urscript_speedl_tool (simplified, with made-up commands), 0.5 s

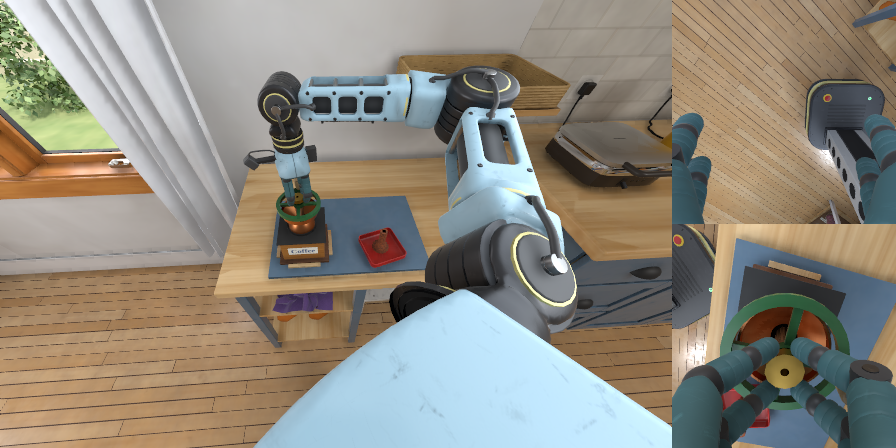R -92 386 414, -1 100 0, -32 0 95, 7, tips 19 -11 132, 19 13 131, -19 13 131, -19 -12 131. L -457 332 -153, 0 100 0, 70 0 72, 112, tips 19 66 131, 19 -66 131, -19 -66 131, -19 66 131. Base. Head -46 50. Camera 1377, 0 76 65, 100 0 0

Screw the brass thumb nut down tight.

right: speedl(in_tool([0.001, -0.001, 0.001, 0.00, 0.00, 0.57]), a=5)
right: rq_move(255)
right: set_thumb([0.000, 0.012, -0.008])
right: set_index([0.000, -0.018, -0.011])
right: set_middle([0.000, -0.020, -0.011])
right: set_ring([0.000, 0.020, -0.011])
left: speedl(in_tool([0.000, 0.000, 0.000, 0.00, 0.00, 0.00]), a=5)
left: rq_move(0)
left: set_thumb([0.000, 0.000, 0.000])
left: set_index([0.000, 0.000, 0.000])
left: set_middle([0.000, 0.000, 0.000])
left: set_ring([0.000, 0.000, 0.000])
set_base([0.000, 0.000, 0.000])
set_head([0.00, 0.00])
